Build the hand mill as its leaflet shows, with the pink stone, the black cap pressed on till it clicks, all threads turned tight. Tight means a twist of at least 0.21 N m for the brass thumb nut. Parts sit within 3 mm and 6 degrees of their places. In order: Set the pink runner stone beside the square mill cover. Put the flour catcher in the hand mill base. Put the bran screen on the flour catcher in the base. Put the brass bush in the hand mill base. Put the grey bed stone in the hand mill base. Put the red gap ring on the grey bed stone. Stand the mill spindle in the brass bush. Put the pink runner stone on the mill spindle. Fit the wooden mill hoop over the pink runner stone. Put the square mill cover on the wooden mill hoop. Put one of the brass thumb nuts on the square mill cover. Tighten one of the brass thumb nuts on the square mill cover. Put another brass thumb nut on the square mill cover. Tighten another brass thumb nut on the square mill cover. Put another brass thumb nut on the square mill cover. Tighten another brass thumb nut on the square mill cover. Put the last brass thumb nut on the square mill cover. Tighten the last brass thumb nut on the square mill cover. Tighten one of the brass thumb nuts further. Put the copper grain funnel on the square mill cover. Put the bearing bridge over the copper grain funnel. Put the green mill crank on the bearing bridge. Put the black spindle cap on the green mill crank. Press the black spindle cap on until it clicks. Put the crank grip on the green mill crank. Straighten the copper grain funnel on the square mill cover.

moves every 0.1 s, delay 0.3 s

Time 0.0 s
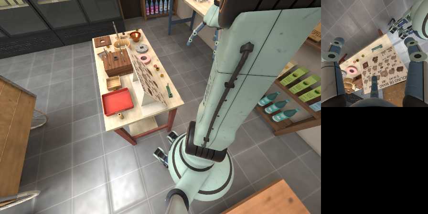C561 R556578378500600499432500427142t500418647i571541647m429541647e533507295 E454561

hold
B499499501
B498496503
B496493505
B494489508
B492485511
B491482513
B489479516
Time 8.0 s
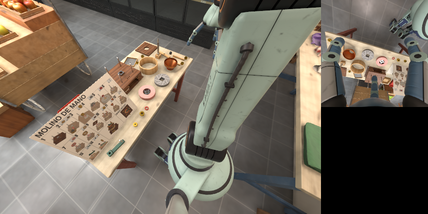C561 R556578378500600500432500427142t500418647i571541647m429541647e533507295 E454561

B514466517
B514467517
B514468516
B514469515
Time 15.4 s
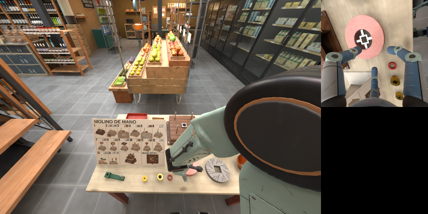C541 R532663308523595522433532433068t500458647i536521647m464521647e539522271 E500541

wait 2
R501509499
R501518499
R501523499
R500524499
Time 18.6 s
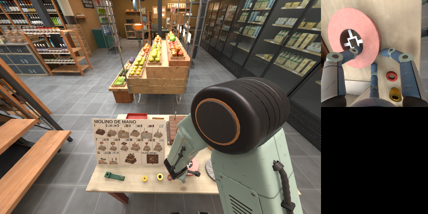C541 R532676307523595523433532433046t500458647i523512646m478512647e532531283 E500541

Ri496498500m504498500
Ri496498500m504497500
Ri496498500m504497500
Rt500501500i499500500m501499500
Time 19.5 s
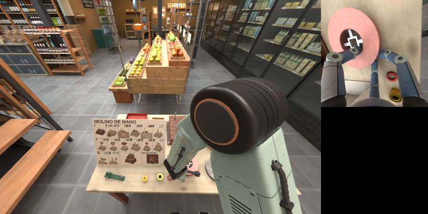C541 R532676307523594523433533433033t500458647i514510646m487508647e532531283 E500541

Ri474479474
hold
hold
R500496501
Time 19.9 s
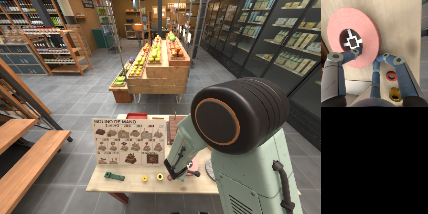C541 R532676307522595523433532433024t500461646i506509642m496508642e532531283 E500541

R500489501
R501476501
R501464500
R500456499
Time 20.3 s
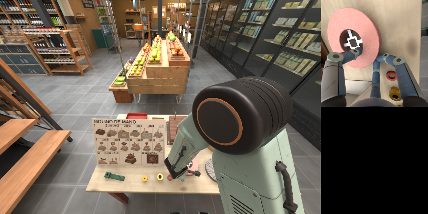C541 R532675307522595522433531433024t500462646i506510643m496509643e533531282 E500541

R499451499
R499458499
R499470499
R499483500
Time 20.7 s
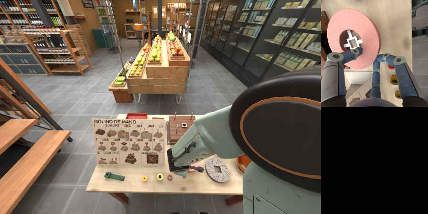C541 R532660308522595522433531433024t500462646i506510643m496509643e540521271 E500541

hold
hold
hold
B502502500
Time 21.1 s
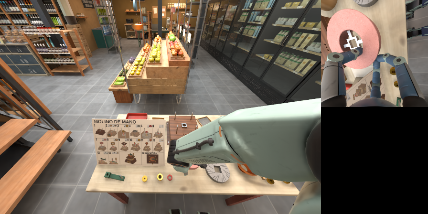C541 R532650307522595522433531433024t500462646i506510643m496509643e547515259 E500541

B508509498
B516517497
B520523496
B520523496
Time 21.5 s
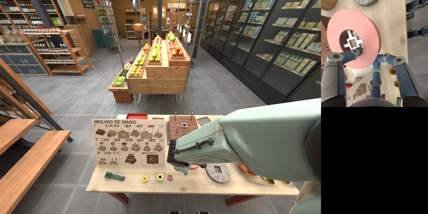C541 R532650308522595522433531433024t500462646i506510643m496509643e547515259 E500541

R500498499 B515516497
B507507499
R503497498
hold
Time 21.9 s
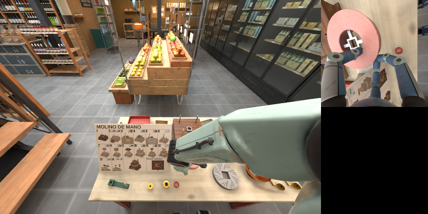C541 R532650307522595522433531433024t500462646i506510643m496509643e549515257 E500541

R500497499502500498500
hold
hold
hold
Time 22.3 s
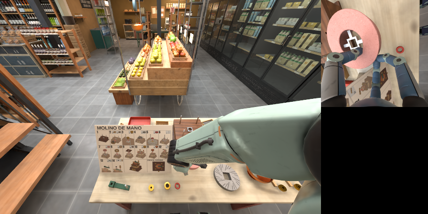C541 R532650307522595522433531433024t500462646i506510643m496509643e547515259 E500541

R508490504
R517481510
R527472515
R533467519
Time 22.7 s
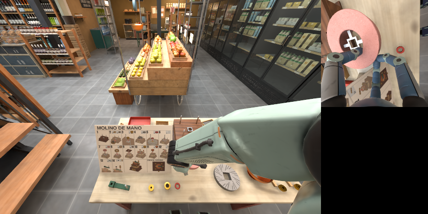C541 R532650307522595523433532433024t500462646i506510643m496509643e547515259 E500541

R535465520
R535465521t500533486
R538471523501500497500
R542479525
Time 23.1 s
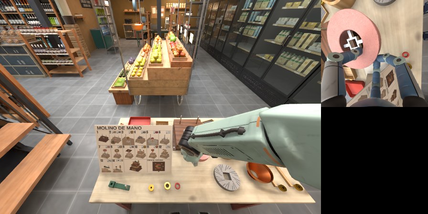C541 R544638315522595523433531433024t500462646i506510643m496509643e553513251 E500541

R545488527
R546495528
R545501527501500497500
R545505527
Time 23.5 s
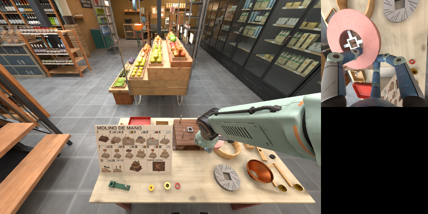C541 R562628326522595522433531433024t500462646i506510643m496509643e556511246 E500541

R544510526
R542515525
R542518525501500497500
R542519526
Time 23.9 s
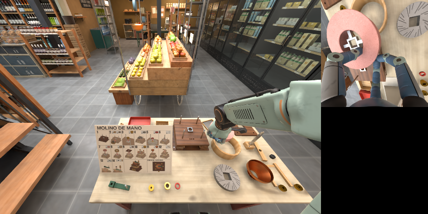C541 R581631338523595521433531432024t500462646i506510643m496509643e557514257 E500541

R542518526
R542518525502500497500
R542518525
R541518526
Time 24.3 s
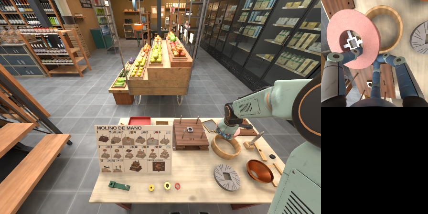C541 R599640349523595520433531432024t500462646i506510643m496509643e564521272 E500541

R541518526
R542518526502500497500
R541518525
R542519525
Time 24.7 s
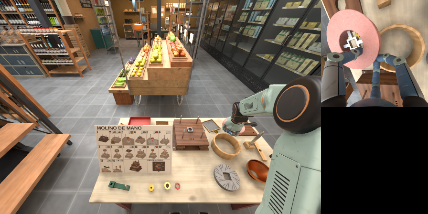C541 R618649361524595520434531432024t500462646i506510643m496509643e573531286 E500541

R542518526
R541518526
R540517525502500497500
R537517523
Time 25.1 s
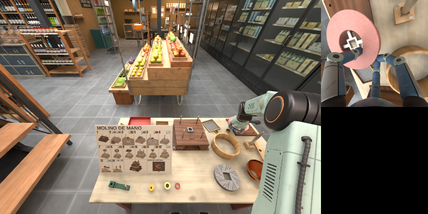C541 R636658372524595520434531432023t500462646i506510643m496509642e584545296 E500541

R525518516
R512519509502500498500
R504515504
R501509502
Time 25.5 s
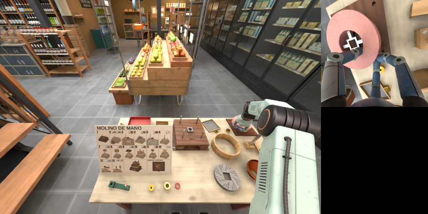C541 R652667382525595520434532432023t500462646i506510643m496509642e595563304 E500541

R499503501
hold
hold
hold
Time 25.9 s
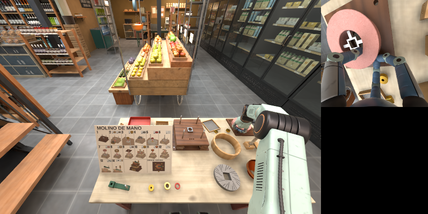C541 R654673384525595520434532432023t500462646i506510643m496509642e598571306 E500541

R500502500500500500500t500518495i485488489m514488488
Rt500501500i499500500m501500500
Rt500498500i502501500m498501500
Rt500497499i503502500m497502500
Rt500497500
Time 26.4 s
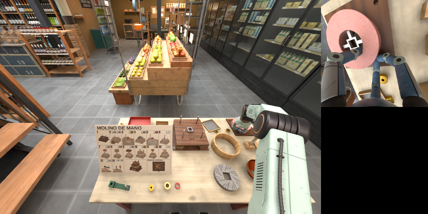C541 R654673384525595520434532432023t500462646i507510643m497509642e598572307 E500541

hold
hold
Rt500497500
hold
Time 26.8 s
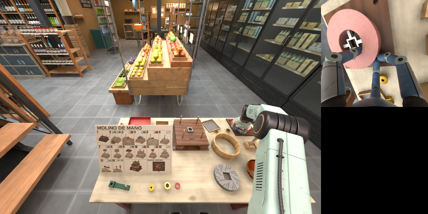C541 R654674384525595520434532432028t500460645i510511643m494510642e598572307 E500541

hold
R499488499t500486501i519509503m480509503
R496475498t500483501i522509503m474511503
R489464495t500489501i521508503m476509503
R481460493t500502500i512504501m485505501
R468464496500502501500t500510500i506502501
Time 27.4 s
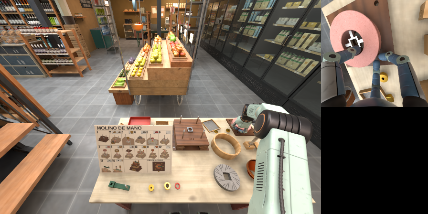C541 R654670384526594521434533432045t500452646i518515645m486514644e597570306 E500541

R456472501500504502500t500512500i503501500
R452477503499505502500t500510500i502500500m498500501
R451477503499506503500
R452477502499506503500
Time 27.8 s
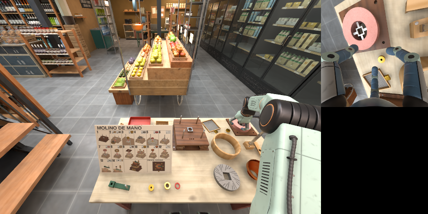C541 R643655382525594521433533434069t500451646i534521647m466521646e591556302 E500541

R452476503499506503500
R453477503500507503500
R452477503500507503500
R452477502499507503500
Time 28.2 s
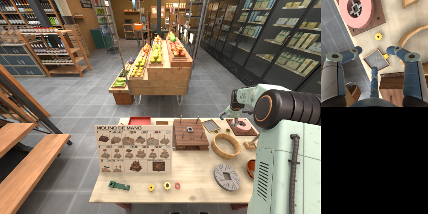C541 R622644382524595518426530439066t500459646i535520647m465521647e579546299 E500541

R452477503499508503500
R452479503499509503500
R451482503499509504500
R450489503499509504500
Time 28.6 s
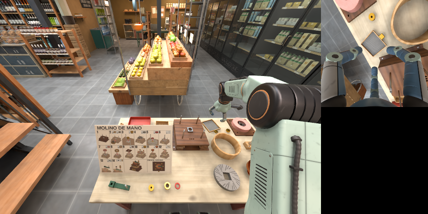C541 R601634383522596515419527448066t500459646i535520647m465521647e570539296 E500541

R447494503499509503500
R446497504499509503500
R446500503499510503500
R447501503499510503500
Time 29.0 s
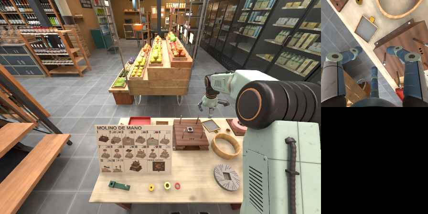C541 R578627384520597511411523460066t500459646i535520647m465521647e561537295 E500541

R447501503499509504500
R447501503499509503500
R448501503499509503500
R447501504499509503500
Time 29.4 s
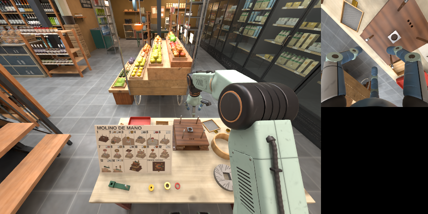C541 R555627385518598507406519473066t500459646i535520647m465521647e552539297 E500541

R447503503499509502500
R448509503499508502500
R450515503500507502500
R456526503500506502500
